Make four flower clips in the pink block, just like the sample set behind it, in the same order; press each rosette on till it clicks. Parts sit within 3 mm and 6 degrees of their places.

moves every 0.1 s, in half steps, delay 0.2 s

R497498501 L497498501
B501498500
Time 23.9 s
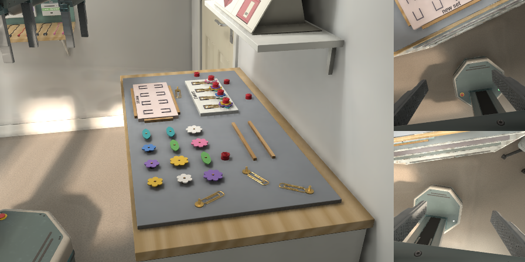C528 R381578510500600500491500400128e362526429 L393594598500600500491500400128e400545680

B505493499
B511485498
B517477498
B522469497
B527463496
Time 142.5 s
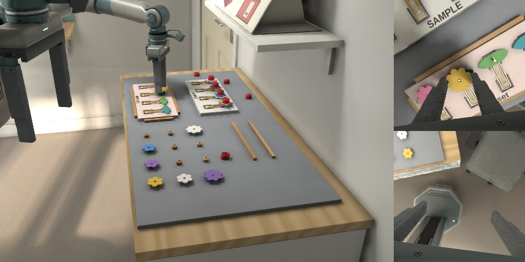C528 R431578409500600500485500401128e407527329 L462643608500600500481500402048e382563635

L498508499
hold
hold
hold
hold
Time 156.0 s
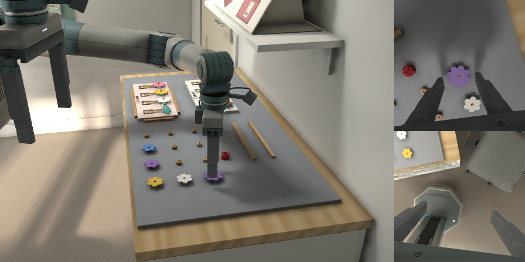C528 R431578408500600500485500401128e407527329 L506642470500600501491500400062e471586547

hold
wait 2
L498498504
hold
L498498504
hold
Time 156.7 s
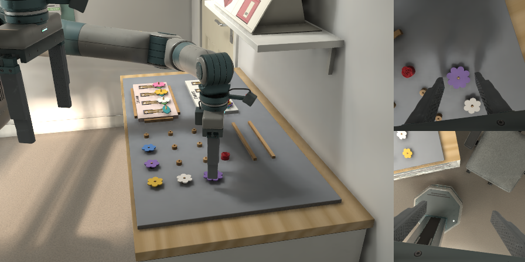C528 R431578408500600500485500401128e407527329 L506643470500600500491500400062e471586547

hold
L498510504
L498520504
L498526504
L498524504
hold
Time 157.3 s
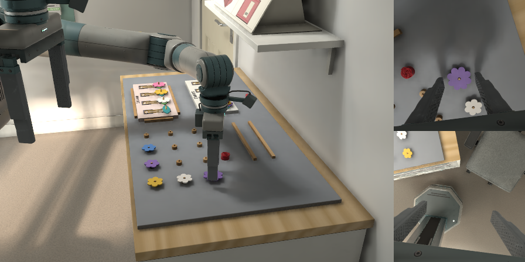C528 R431578408500600500485500401128e407527329 L506645470500600500491500400062e471587547

hold
L497500501
hold
hold
L497498501500500500483
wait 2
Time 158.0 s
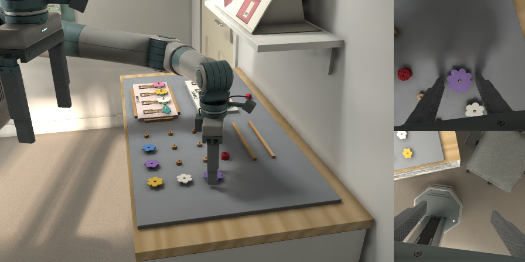C528 R431578408500600500485500401128e407527329 L506648470500600500491500400062e470589547

hold
hold
L499498502
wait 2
L497474501
L496452509
L485436537500502500500
L473440571
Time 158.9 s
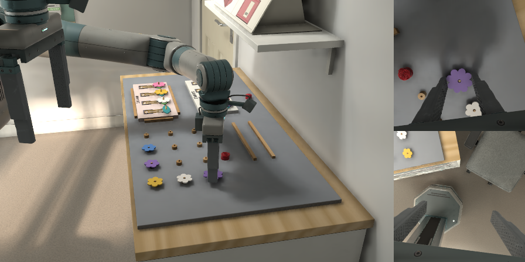C528 R431578408500600500485500401128e407527329 L506646470500600500491500400049e470589547

L461456601499504502500
L456476621499504502500e468490613
L452492628
L451498630502504501500
L451500630
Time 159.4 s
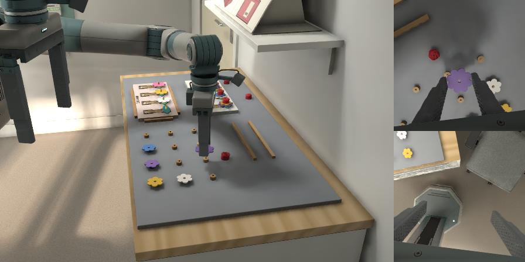C528 R431578409500600500485500401128e407527329 L500636487501600500489500401049e467585562

L451498630502504501500
L451498630501504503500
L451498630501504503500
L451498630499504502500
L451498630500504500500
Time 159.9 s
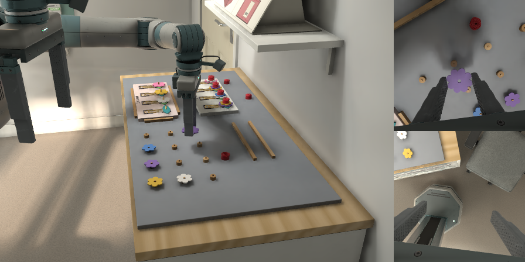C528 R431578409500600500485500401128e407527329 L490637515500600500486500401049e455584588

L449498629500504500500e406476599
L449498629502504501500
L450498627502504501500
L452498628502504501500
L453502626500504500500
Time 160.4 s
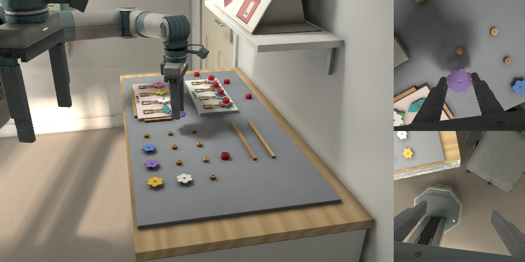C528 R431578409500600500485500401128e407527329 L480637542500600500483500401049e435580610

L454508620500504500500
L462518597
L472524568
L485518537
L492510516
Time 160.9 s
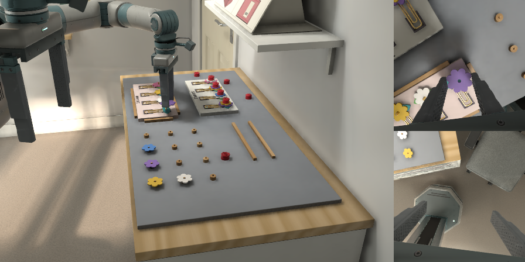C528 R431578409500600500485500401128e407527329 L471639567500600499481499402049e411575626

hold
hold
hold
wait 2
L497498496
L498498495
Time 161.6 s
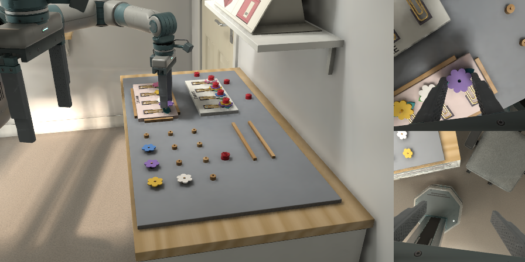C528 R431578409500600500485500401128e407527329 L469641570500600500481500402049e407574628

hold
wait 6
L496500498
L496502498
L496506498
L496508498
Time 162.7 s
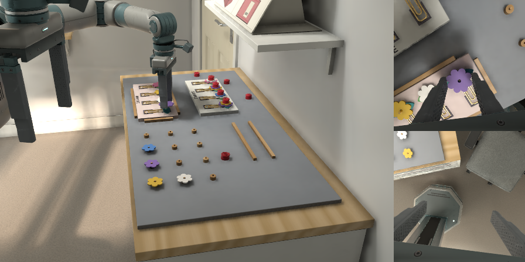C528 R431578409500600500485500401128e407527329 L469641570500600500481500402049e407574628

L496510498
L498510499
L499510497
L499508497
L499508497
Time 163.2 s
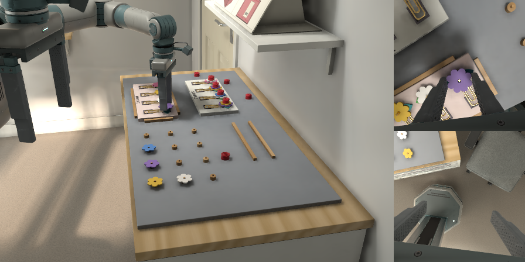C528 R431578409500600500485500401128e407527329 L469643570500600500481500402049e407574628

L498506499
hold
hold
hold
hold
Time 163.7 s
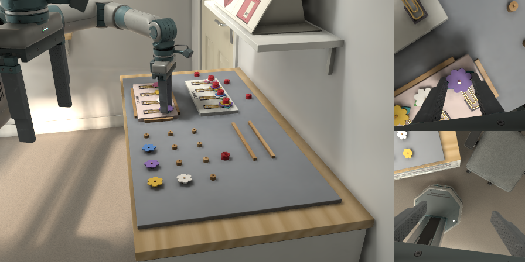C528 R431578409500600500485500401128e407527329 L469645569500600500481500402049e407575628

hold
L498498499500500500510
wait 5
L497476496
L499454488
L506446456
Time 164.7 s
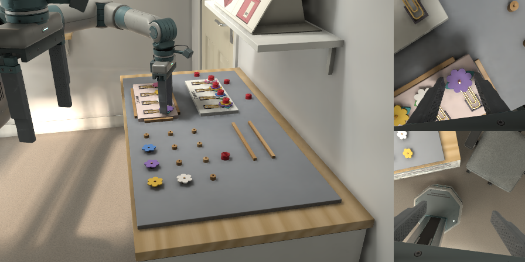C528 R431578409500600500485500401128e407527329 L469645570500600500481500402059e407575628

L512452419500498500500
L517470386502496501500e601520446
L521484373502494501500
L520494365
L520498365500496500493
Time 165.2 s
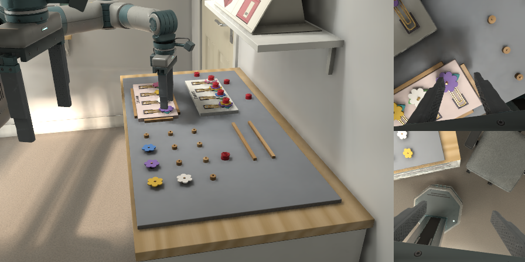C528 R431578409500600500485500401128e407527329 L471637559500600500482500402059e416576623

L518496365498496499500
L520498365498494499500
L520498365
L522498366500494500500e595516390
L520498365e588510387
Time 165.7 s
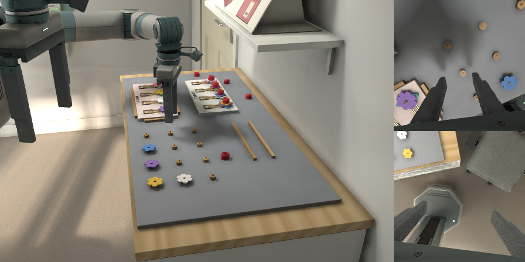C528 R431578409500600500485500401128e407527329 L476636531500600500485500401052e440582606

L520498365500494500500e581506381
L520498365e574488382
L520498365499494497500e567480383
L519498367e560484380
L519500367498496499500e552494378
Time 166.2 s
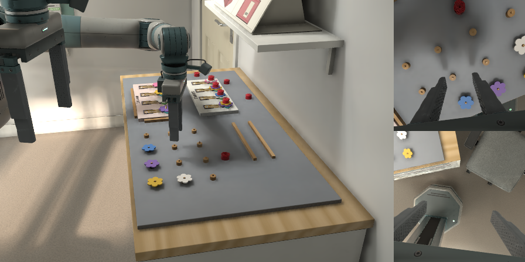C528 R431578409500600500485500401128e407526329 L481636502499600501489501401052e458584582

L520506370498496499500
L520514379498496499500
L514528407
L510534438498498499500
L503528470498498499500
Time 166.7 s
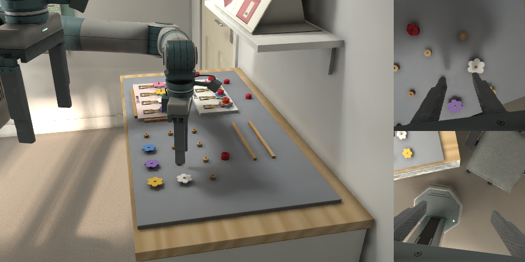C528 R431578408500600500485500401128e407527329 L486638475499600501492501400052e469582556

L501516489
hold
hold
hold
hold
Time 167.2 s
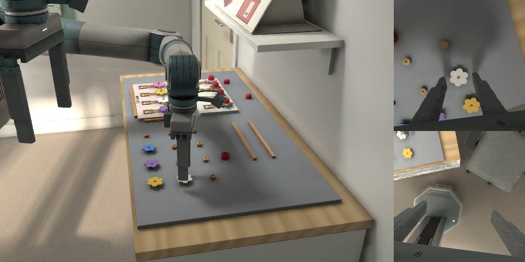C528 R431578408500600500485500401128e407527329 L488643466499600500493500400052e471585549

hold
hold
L498498504
hold
L498498504
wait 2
L499508502
L498520504
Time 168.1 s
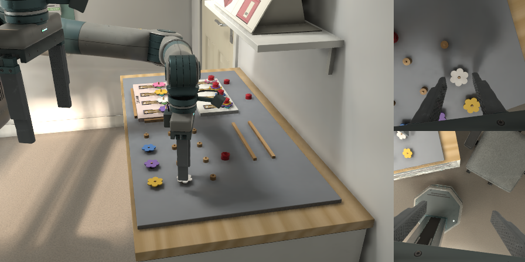C528 R431578408500600500485500401128e407527329 L488643467500600500493500400052e471585549

L498526504
L498524504
L497516501
hold
hold
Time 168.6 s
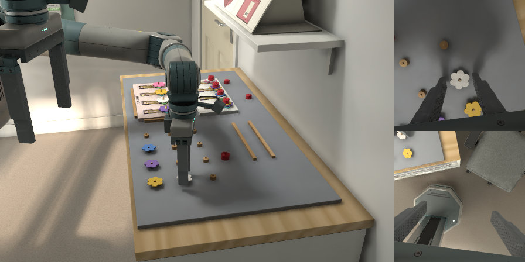C528 R431578408500600500485500401128e407527329 L488647467500600500493500400052e470587549

hold
L499498502501502498481
hold
hold
L497496501500500500500
hold
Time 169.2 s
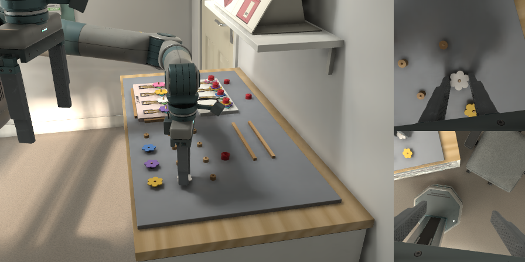C528 R431578408500600500485500401128e407527329 L488648467500600500493500400037e470588549

hold
L499498502
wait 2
L497476501
L497452507
L493430532
L486428566
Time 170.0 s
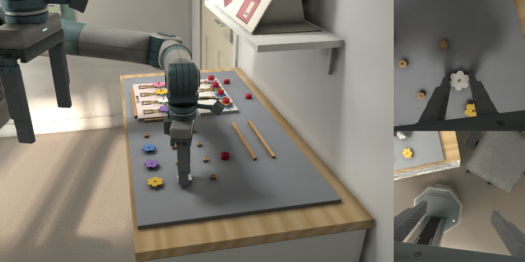C528 R431578408500600500485500401128e407527329 L488647467500600501493501400037e470587549

L481444600
L477468622
L475488635e457490621
L474496638e447492630
L472498637
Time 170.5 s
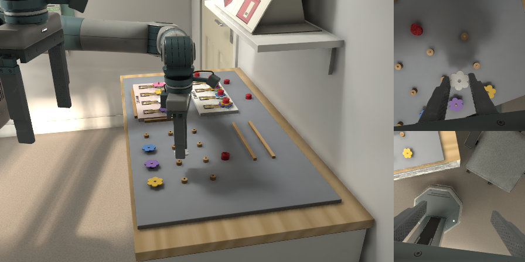C528 R431578408500600500485500401128e407527329 L485635481501600500493500400037e468581563

L472498637
L475498636
L475498636
L475498636
L473498636
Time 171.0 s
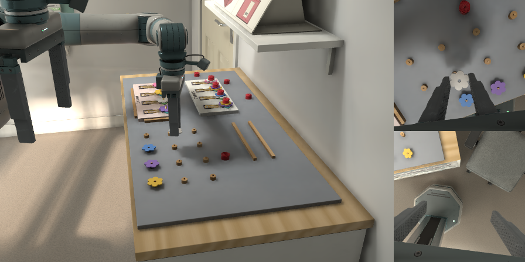C528 R431578409500600500485500401128e407527329 L480634510500600500493500400037e454580590

L473498636
L473498636
L475498636
L475500636
L475498635
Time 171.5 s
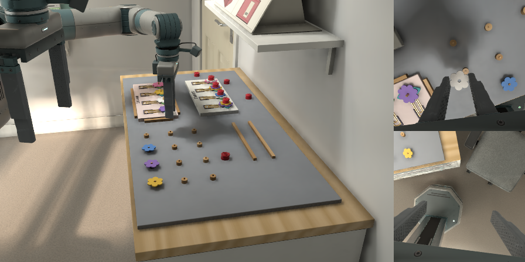C528 R431578409500600500485500401128e407527329 L475634538500600500493500400037e433577612

L474498634
L474498634
L473498636
L473496636
L473496636
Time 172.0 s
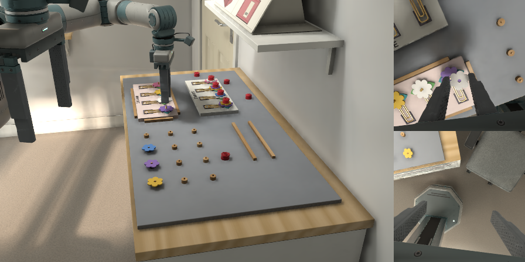C528 R431578409500600500485500401128e407527329 L469635567500600500493500400037e409572627

L475496635
L474498634
L474498634
L474498634e430478513
L475504632e440488509
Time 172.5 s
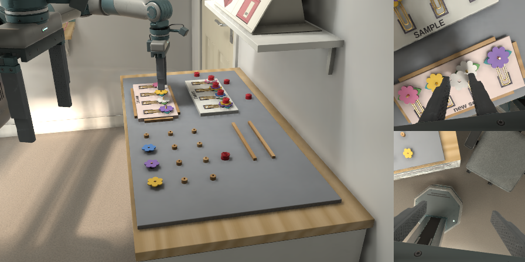C528 R431578409500600500485500401128e407527329 L464634596500600500493500400037e388566634

L476512624
L479526599
L486532566
L490526535
hold
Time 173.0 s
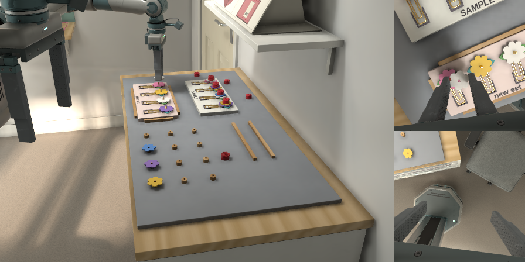C528 R431578409500600500485500401128e407527329 L459637623500600500493500400037e375562635

hold
L498498499
hold
hold
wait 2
L498496495
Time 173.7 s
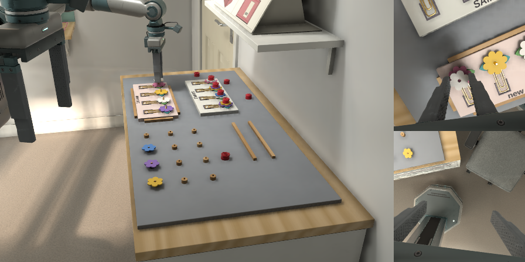C528 R431578409500600500485500401128e407527329 L458640627500600500493500400037e374562636

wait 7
L497498496
L496500498
L495504497
L496508498
L496510498
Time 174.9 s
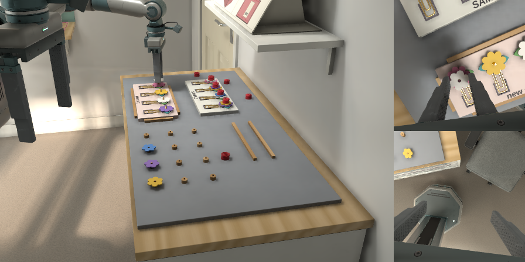C528 R431578409500600500485500401128e407527329 L458640627500600500493500400037e374562636

L498510499
L498510499
L498512499
L496510498
hold
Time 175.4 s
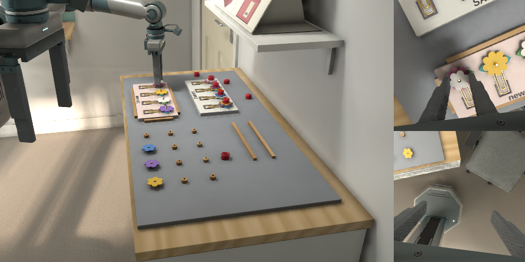C528 R431578409500600500485500401128e407527329 L458643627500600500493500400037e374562635

hold
hold
L499496497498500499511
hold
hold
